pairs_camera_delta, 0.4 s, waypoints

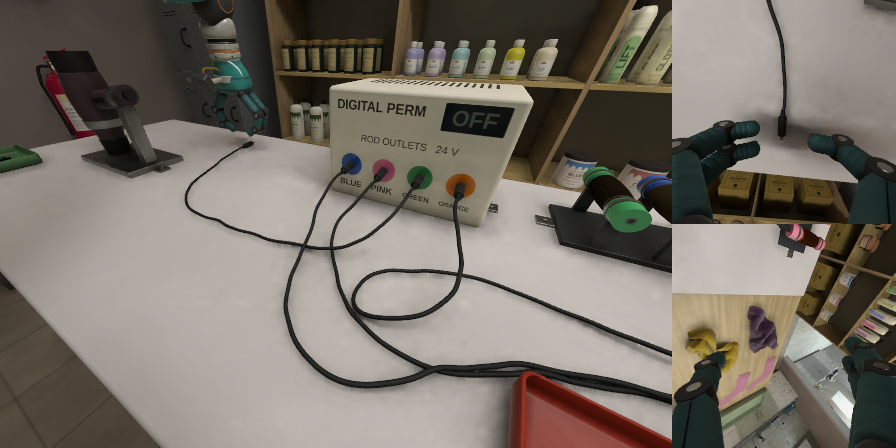R 482 -31 -105, 59 33 74, 9 -93 34, 126, tips 0 -75 146, 12 74 147, -12 74 147. L -223 -220 583, 0 78 63, -92 -24 30, 46, tips 0 32 129, 12 -31 131, -12 -31 130. Base. Head 43 35. Camera 194, 0 -81 -58

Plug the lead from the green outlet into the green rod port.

R: position x=+0 y=+0 z=+0 | L: position x=+0 y=+14 z=+7 rotation rx=+0.1 ry=-0.1 rz=+0.0 grip=-12 thumb thumb_x=+0 thumb_y=-7 thumb_z=+0 index index_x=+0 index_y=+5 index_z=+0 middle middle_x=+0 middle_y=+5 middle_z=+0 | base forward=+0 left=+0 turn_left=+0.0
